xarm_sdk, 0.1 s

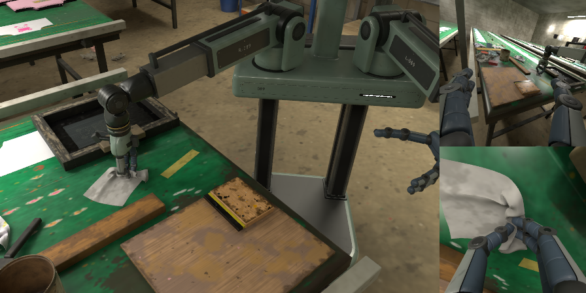R 443 -567 19, -2 0 -100, -100 -1 2, 0, tips 0 -6 146, 12 7 147, -12 6 147. L 567 95 239, 31 -95 -10, -93 -32 19, 126, tips 0 75 145, 12 -74 147, -12 -74 147. Camera 1244 -193 747, -79 -11 -60, -13 99 0
right.set_servo_cartesian([442.9, -567.0, 18.7, 178.8, -0.1, -89.6])
right.set_gripper_position(0)
right.move_thumb(0.0, -5.9, 145.6)
right.move_index(11.5, 6.6, 147.3)
right.move_middle(-11.5, 6.2, 146.5)
left.set_servo_cartesian([567.3, 94.7, 239.2, 117.7, -77.8, -9.1])
left.set_gripper_position(850)
left.move_thumb(0.0, 75.2, 145.4)
left.move_index(11.5, -74.1, 146.5)
left.move_middle(-11.5, -74.1, 146.5)

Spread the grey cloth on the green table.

right.set_servo_cartesian([440.0, -564.9, 19.0, 178.9, 0.1, -89.5])
right.move_thumb(0.0, 7.1, 139.3)
right.move_index(11.5, -5.6, 142.1)
right.move_middle(-11.5, -3.7, 142.2)
left.set_servo_cartesian([567.5, 94.6, 239.2, 117.6, -77.8, -9.0])
